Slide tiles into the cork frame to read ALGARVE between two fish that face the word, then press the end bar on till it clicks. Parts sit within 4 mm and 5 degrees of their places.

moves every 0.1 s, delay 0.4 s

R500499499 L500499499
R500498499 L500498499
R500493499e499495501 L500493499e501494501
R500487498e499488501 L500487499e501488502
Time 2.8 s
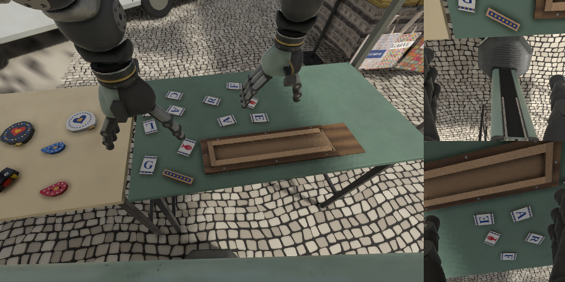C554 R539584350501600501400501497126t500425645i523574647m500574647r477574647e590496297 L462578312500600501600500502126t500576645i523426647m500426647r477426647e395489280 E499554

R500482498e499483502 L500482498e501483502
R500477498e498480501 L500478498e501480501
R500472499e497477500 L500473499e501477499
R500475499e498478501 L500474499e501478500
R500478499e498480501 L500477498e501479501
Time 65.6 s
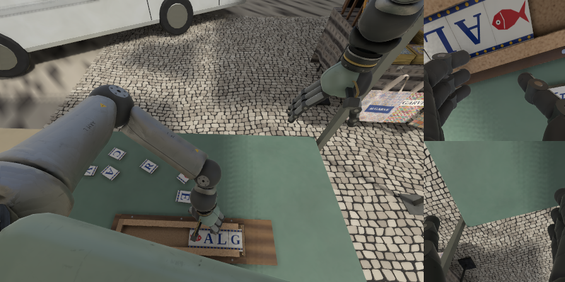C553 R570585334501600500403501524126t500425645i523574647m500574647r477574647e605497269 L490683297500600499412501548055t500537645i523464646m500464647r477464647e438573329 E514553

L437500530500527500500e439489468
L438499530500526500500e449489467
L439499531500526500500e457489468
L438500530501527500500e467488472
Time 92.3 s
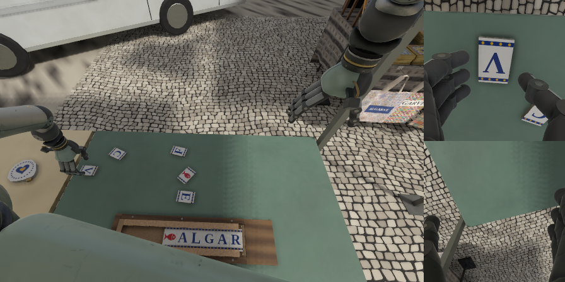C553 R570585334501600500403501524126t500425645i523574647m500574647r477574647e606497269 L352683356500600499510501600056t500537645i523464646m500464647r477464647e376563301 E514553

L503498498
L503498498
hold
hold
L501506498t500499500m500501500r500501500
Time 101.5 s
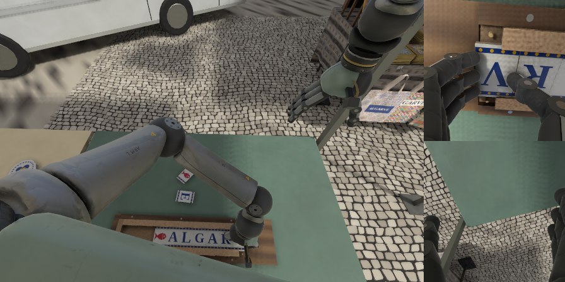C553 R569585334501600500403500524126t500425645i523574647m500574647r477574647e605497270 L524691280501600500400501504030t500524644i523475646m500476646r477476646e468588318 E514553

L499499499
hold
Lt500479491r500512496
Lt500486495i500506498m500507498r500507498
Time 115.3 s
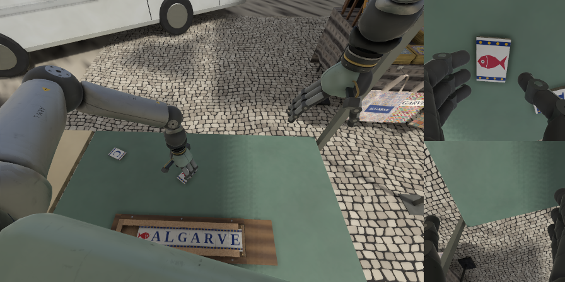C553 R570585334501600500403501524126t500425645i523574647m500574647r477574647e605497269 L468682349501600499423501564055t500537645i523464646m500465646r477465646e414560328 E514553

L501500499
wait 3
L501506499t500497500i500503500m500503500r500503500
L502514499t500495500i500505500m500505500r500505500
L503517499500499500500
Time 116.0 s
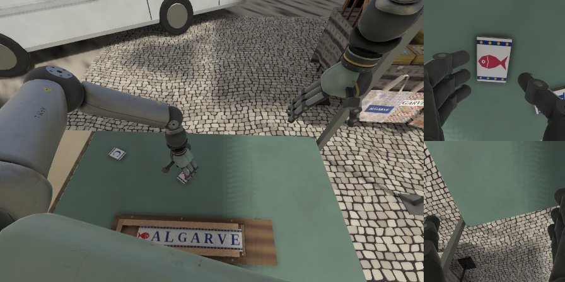C553 R570585334501600500403501524126t500425645i523574647m500574647r477574647e605497269 L468682349501600499423501564055t500537645i523464646m500465646r477465646e415561328 E514553

L502516499t500495500i500505500m500505500r500505500
L501512500t500495500i500505500m500505500r500505500
L501510499t500497500i500501500m500501500r500501500
L500506499t500489497i500505499m500505499r500505499
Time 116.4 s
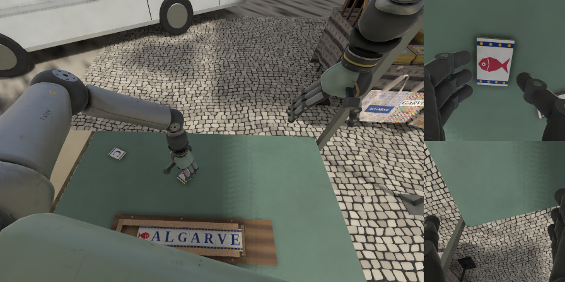C553 R570585334501600500403501524126t500425645i523574647m500574647r477574647e605497269 L469686349501600499423501564049t500534645i523467646m500468646r477468646e416563328 E514553

L499504499t500498500i500502500m500502500r500501500
Lt500493499i500504500m500504500r500504500
Lt500503502i500500501m500500501r500500501
Lt500503501
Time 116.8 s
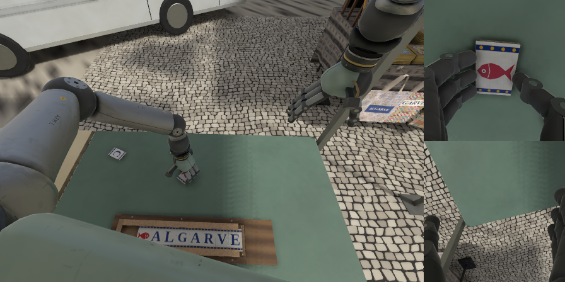C553 R570585334501600500403501524126t500425645i523574647m500574647r477574647e605497269 L470692349501600499423501563040t500530645i523471646m500472646r477472646e419567328 E514553

Lt500505501i500499500m500498500
Lm500499500r500499500
Lt500504501
Lt500498501i500504500m500504500r500504500
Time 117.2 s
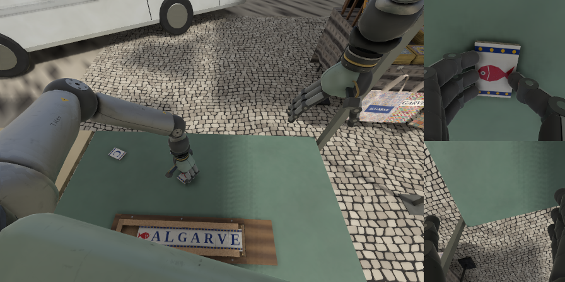C553 R570585334501600500403501524126t500425645i523574647m500574647r477574647e605497269 L469692349501600499423501563033t500525644i523474647m500474647r477474646e419568328 E514553

Lt500496500i500505500m500505500r500505500
L500500498t500498500i500501500m500501500r500501500
Lt500493498i500503499m500503499r500503499
Lt500483495i500508498m500508498r500508498
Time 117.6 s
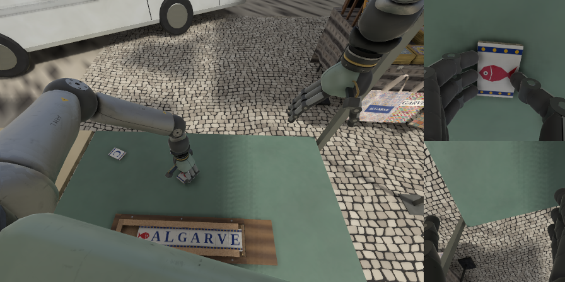C553 R570585334501600500403501524126t500425645i523574647m500574647r477574647e605497269 L469692349501600500423501563037t500528645i523474647m500473647r477473647e419568328 E514553

Lt500476490i500512496m500512496r500513496
Lt500477491
L500499499t500478492i500511497m500511497r500512497
L500497499t500479492r500511497
L500494499
L500492499t500480493
Li500510497m500510497
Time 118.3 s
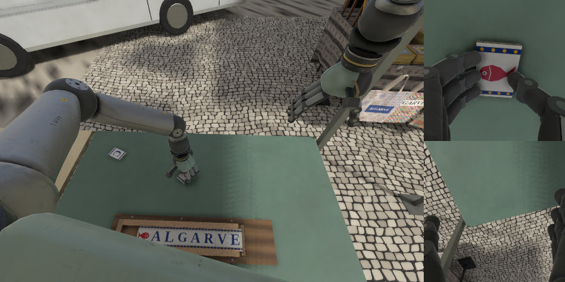C553 R570585334501600500403501524126t500425645i523574647m500574647r477574647e605497269 L469692349501600500423501563030t500525645i523477646m500477646r477477646e419568328 E514553

Lt500481493r500510497
hold
hold
L500495499t500482493
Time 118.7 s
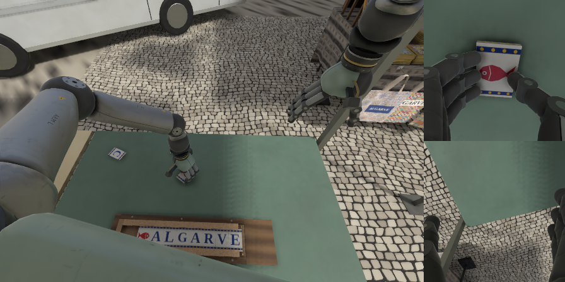C553 R570585334501600500403501524126t500425645i523574647m500574647r477574647e605497269 L469690349501600499423501563030t500525645i523477647m500477647r477477647e418567328 E514553

L501491498500501500500
L503485496500504500500
L507482492500508500500e504486504
L514485485500515500500
L520491479500523500500e511500503
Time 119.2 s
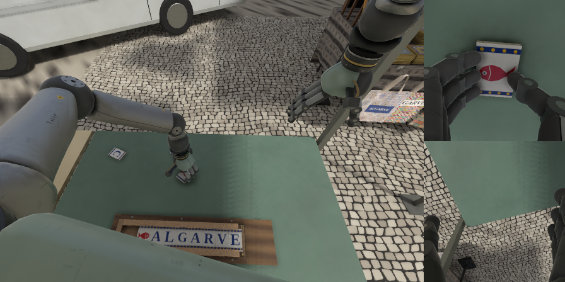C553 R570585334501600500403501524126t500425645i523574647m500574647r477574647e605497269 L469689349501600499423501563030t500525645i523477647m500477647r477477647e418566328 E514553

L526496472500531500500e516507503
L533498466500537500500
L536499464500540500500
L538499462500542500500
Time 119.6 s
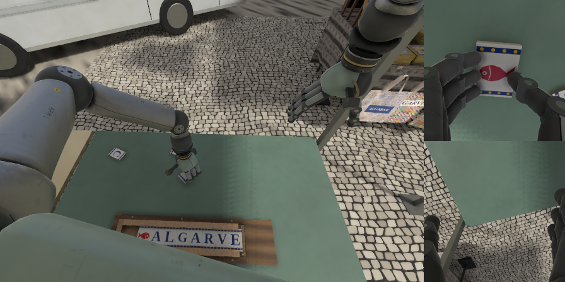C553 R570585334501600500403501524126t500425645i523574647m500574647r477574647e605497269 L474683345501600499435501576030t500525645i523477647m500477647r477477647e419561329 E514553

L536499463500541500500e543498504
L535499463499541499500e544497502
L536499463499542499500
L536499462500542500500
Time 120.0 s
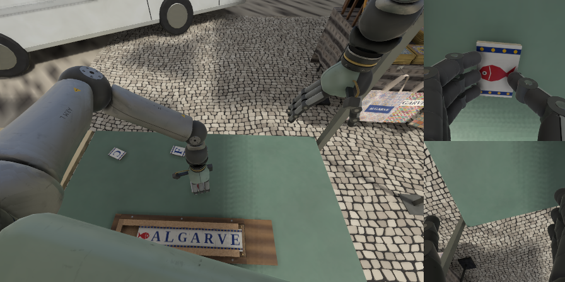C553 R570585334501600500403501524126t500425645i523574647m500574647r477574647e605497269 L489683330500600499487501599030t500525645i523477647m500477647r477477647e429563331 E514553

L536499462500542499500
L536500463500541499500
L536499463500542500500
L536499463500541500500e546505483
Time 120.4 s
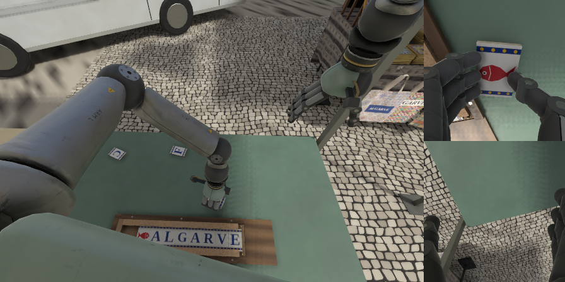C553 R569585334501600500403501524126t500425645i523574647m500574647r477574647e605497269 L504683314499600499548501588030t500525645i523477647m500477647r477477647e448562332 E514553

L535499464500536499500e535515482
L534500464500531499500e526523482
L528501470500523499500e519526483
L522504476500516500500e513527484
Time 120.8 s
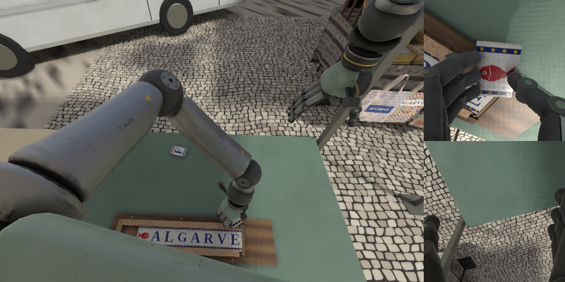C553 R569585334501600500403501524126t500425645i523574647m500574647r477574647e605497269 L520683298499600500591501542030t500525645i523477647m500477647r477477647e470562328 E514553

L514510485500508500500e506527486
L508515490500503499500e501525489
L503514495e499517493
L500509498e499509496
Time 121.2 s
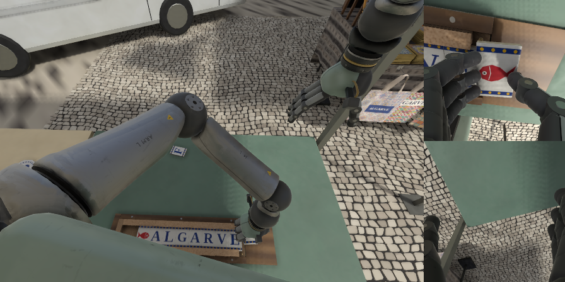C553 R569585334501600500403501524126t500425645i523574647m500574647r477574647e605497270 L534683284499600500600501501030t500525645i523477647m500477647r477477647e482571320 E514553

L499504499500500500500
hold
hold
hold
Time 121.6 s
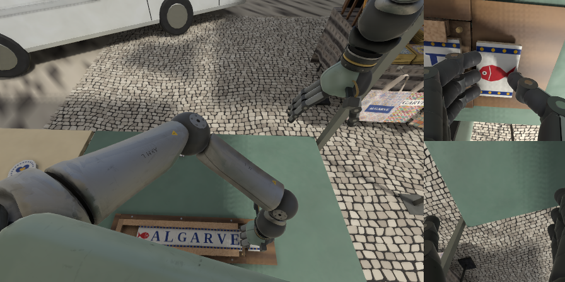C553 R569585334501600500403501524126t500425645i523574647m500574647r477574647e605497270 L538689280499600500600501496030t500525645i523477647m500477647r477477647e484581315 E514553

hold
L498499500
L497499501
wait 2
L499499499
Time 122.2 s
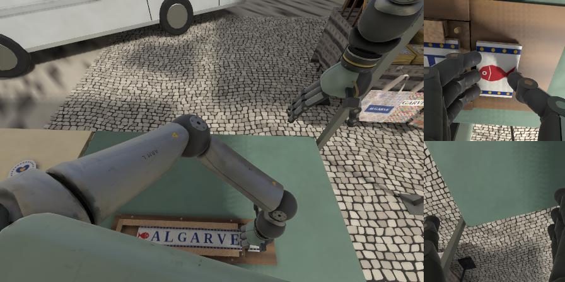C553 R569585334501600500403501524126t500425645i523574647m500574647r477574647e605497270 L538690280499600500600501496030t500525645i523477647m500477647r477477647e484582314 E514553

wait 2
L496501499
L492502498
L490502498
L489502499
L489501499
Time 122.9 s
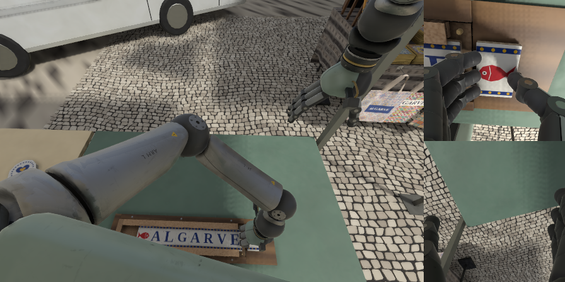C553 R569585334501600500403501524126t500425645i523574647m500574647r477574647e605497270 L537690280499600500600501496030t500525645i523477647m500477647r477477647e483581315 E514553

L488500500
L487500500
L486500500
L484500500
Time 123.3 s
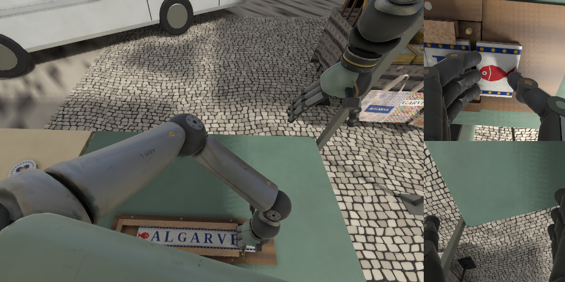C553 R569585334501600500403501524126t500425645i523574647m500574647r477574647e605497270 L534691280499600500600501496030t500525645i523477646m500477647r477477647e481582316 E514553

L483500500
L483500500
L483500500
L484500500
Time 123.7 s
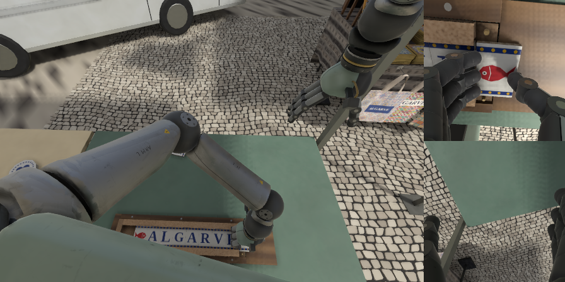C553 R569585334501600500403500524126t500425645i523574647m500574647r477574647e605497270 L529691280499600500600501496030t500525645i523477646m500477647r477477647e478582318 E514553

L485500499
L488500499
L491500500
L493500500
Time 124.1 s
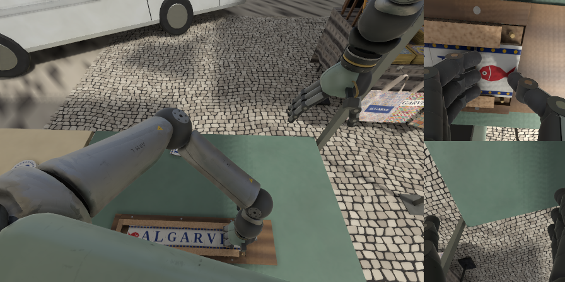C553 R569585334501600500403501524126t500425645i523574647m500574647r477574647e605497270 L522691280499600500600501496030t500525645i523477646m500477647r477477647e473582320 E514553

L495500499
hold
hold
L498499499t500481493
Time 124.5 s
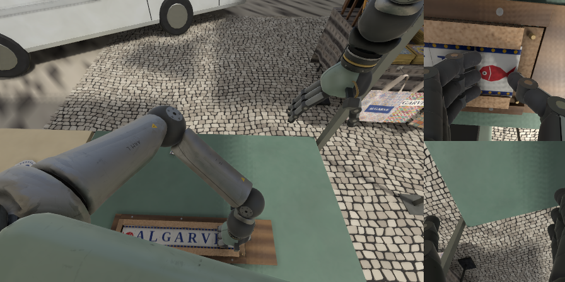C553 R569585334501600500403501524126t500425645i523574647m500574647r477574647e605497270 L518691281499600500600501496030t500525645i523477646m500477646r477477647e469582322 E514553

L498497499t500487495i500505498m500505498r500505498
L498495499t500499499i500497500m500497500r500497500
L499491499t500508500i500492500m500492500r500492500
L499488500t500511501i500490501m500490501r500490501
L500486500
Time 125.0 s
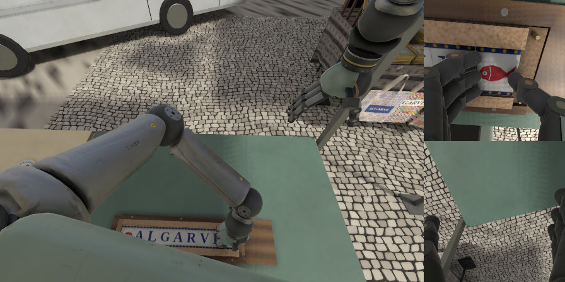C553 R569585334501600500403500524126t500425645i523574647m500574647r477574647e605497270 L517691281499600500600501496030t500525645i523477646m500477646r477477646e468582322 E514553

L499488500i500497500
L499490499
L500494499
hold
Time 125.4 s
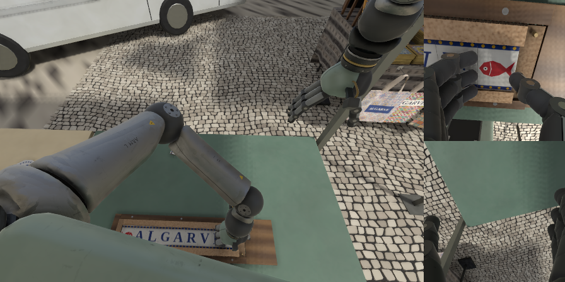C553 R569585334501600500403501524126t500425645i523574647m500574647r477574647e605497270 L517688281499600500600501496040t500529644i523471646m500471646r477471646e468580323 E514553

L499499499
hold
L498499499
L493498499500499500500
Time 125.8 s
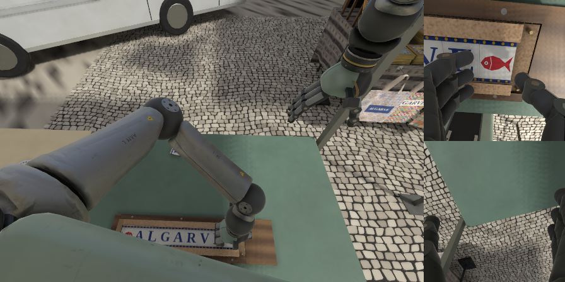C553 R569585334501600500403501524126t500425645i523574647m500574647r477574647e605497270 L517684281499600500600501496047t500533645i523468647m500468647r477468647e468577324 E514553

L486496498500497500500
L474493497500495500500
L461492496500492500500
L448495494500489500500
L438497493500487500500
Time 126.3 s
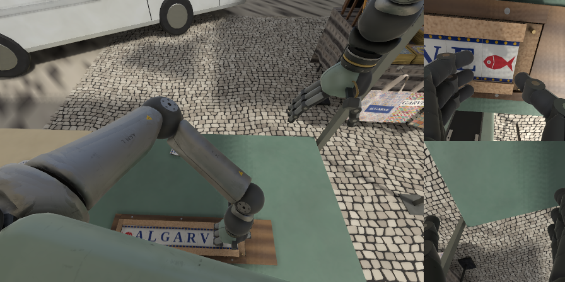C553 R569585334501600500403500524126t500425645i523574647m500574647r477574647e605497270 L515683281499600500600501497047t500533645i523468647m500468647r477468647e467577324 E514553

L434499493500486500500
L433499493500486501500e437496501
L431499492500486501500e429493495
L432499492500486500500e419490486
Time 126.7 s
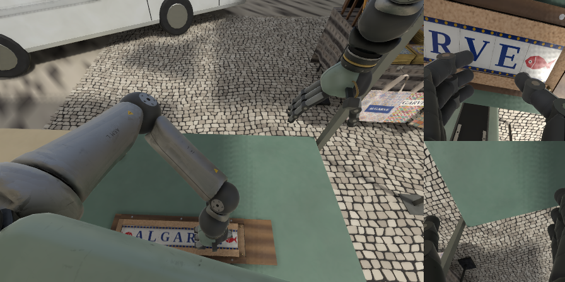C553 R569585334501600500403500524126t500425645i523574647m500574647r477574647e605497270 L496681279499600500599501511047t500533645i523468647m500468647r477468647e454577327 E514553

L436499492500486500500
L438499493500486501500
L443499494500487501500
L450500495500489500500e428474450
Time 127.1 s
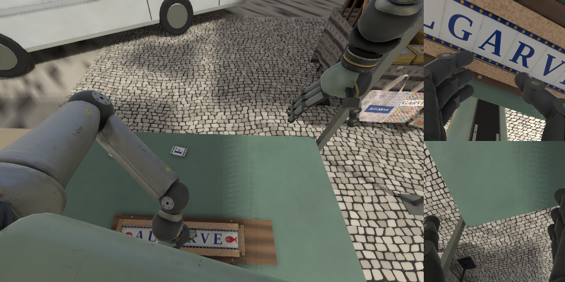C553 R570585334501600500403501524126t500425645i523574647m500574647r477574647e605497270 L466681276499600500595501532047t500533645i523468647m500468647r477468647e426576327 E514553

L452500495500490500500
L453499495500490500500
L451499495500489500500
L448500494500488500500
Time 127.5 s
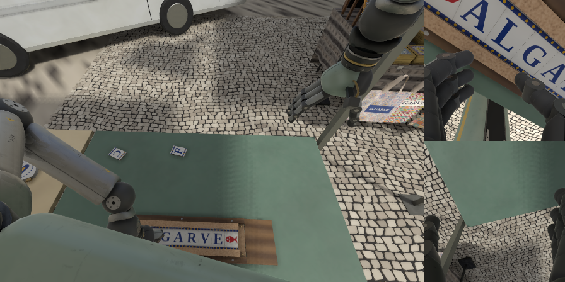C553 R570584334501600500403501524126t500425645i523574647m500574647r477574647e606497270 L440681274498600499587502550047t500533645i523468647m500468647r477468647e389568313 E514553

L443500494500488500500e472476419
Re499499501 L438499493500487501500e485471436
Re499500500 L433499493500486501500e493467457
L436499495500487501500e498469474
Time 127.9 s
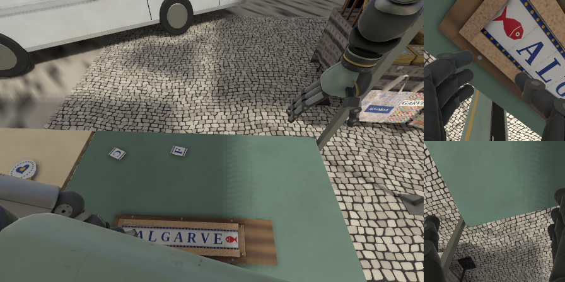C553 R570585334501600500403501524126t500425645i523574647m500574647r477574647e606497270 L418681273498600498577503563047t500533645i523468647m500468647r477468647e363557283 E514553

L448498497500489501500e500479483
L461499497500491501500
L474500496500494501500
L485499497
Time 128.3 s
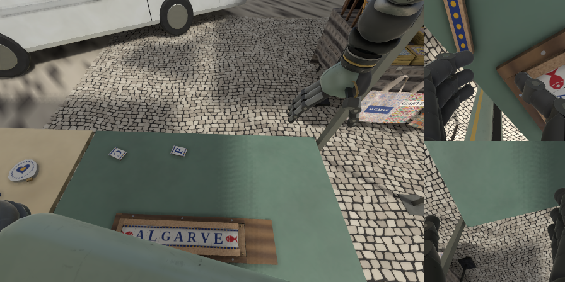C553 R570585335501600500403501524126t500425645i523574647m500574647r477574647e606497271 L391681271499600497563503577047t500533645i523468647m500468647r477468647e355545255 E514553

L494499498500499500500
hold
hold
hold
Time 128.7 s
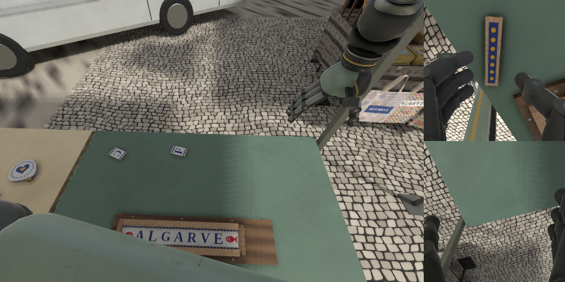C553 R570585335501600500403501524126t500425645i523574647m500574647r477574647e606497270 L375681269498600497554504584047t500533645i523468647m500468647r477468647e356538249 E514553

hold
L502499498
L503500498
hold
hold
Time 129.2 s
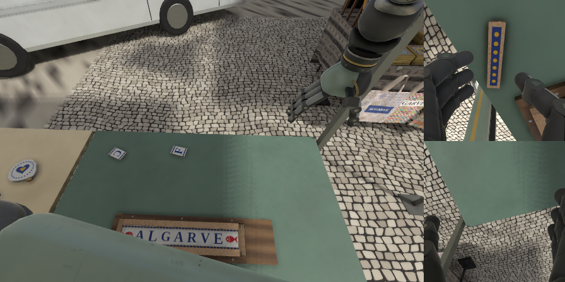C553 R570585335501600500403501524126t500425645i523574647m500574647r477574647e606497270 L374681269498600497554504584047t500533645i523468647m500468647r477468647e356538248 E514553

L501501499m500501500r500501500
L500509498501499500500t500497500i500504500m500504500r500504500
L499518498501498500500t500495500i500505500m500505500r500505500
L498522499500498500500i500505500m500505500r500505500e501516526
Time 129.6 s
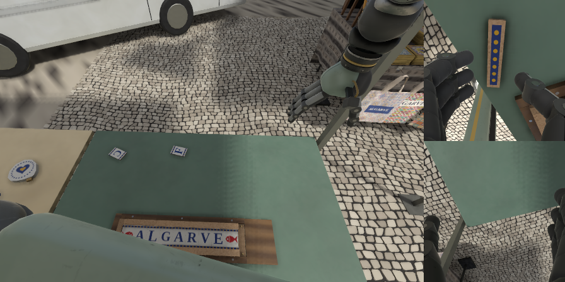C553 R570585335501600500403501524126t500425645i523574647m500574647r477574647e606497270 L375681269498600497554504584047t500533645i523468647m500468647r477468647e356538249 E514553

L499522499t500495500i500505500m500505500r500505500e503516529
L500518498t500495500i500504500m500504500r500504500e503515523
L501512499t500496499i500502499m500502499r500502499
L501505499t500499500i500501500m500501500r500501500
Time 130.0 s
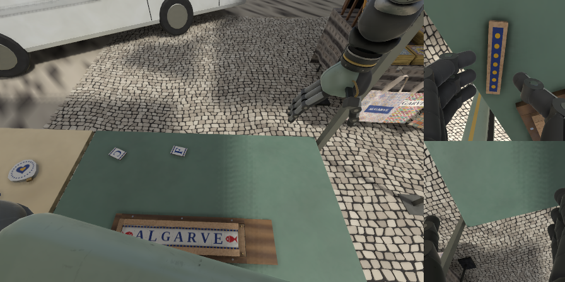C553 R570585335501600500403501524126t500425645i523574647m500574647r477574647e605497270 L374687269499600498552503585041t500530645i523472647m500472647r477472647e355541252 E514553

Lt500499500m500501500r500501500
Lt500494499i500503500m500504500r500504500
Lt500499500i500500501m500501500r500501500
Lr500499500
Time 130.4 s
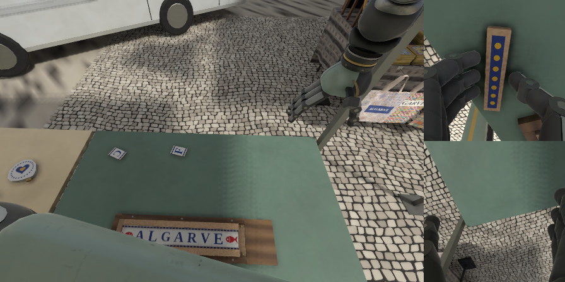C553 R570585335501600500403501524126t500425645i523574647m500574647r477574647e606497270 L374694269499600497552503586032t500526644i523476646m500476646r477476646e356547261 E514553

Lt500502501i500499500
Lm500499500r500499500
L500499499
hold
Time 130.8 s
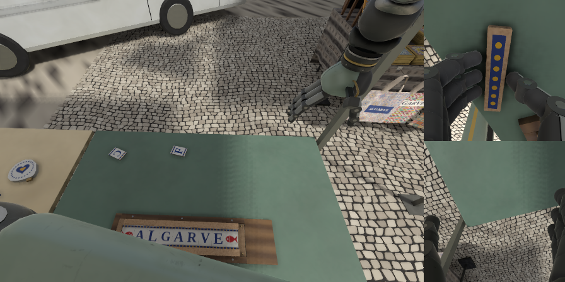C553 R570585335501600500403501524126t500425645i523574647m500574647r477574647e606497270 L374694269499600497552503586028t500523644i523477647m500478646r477478646e356547262 E514553

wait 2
Lt500496500i500503500m500503500r500503500
Lt500495500i500505500m500505500r500505500
Lt500495500
Lt500496500i500505500m500504500r500504500
Lt500496499i500502500m500502500r500502500
Lt500491497i500504499m500504499r500504499
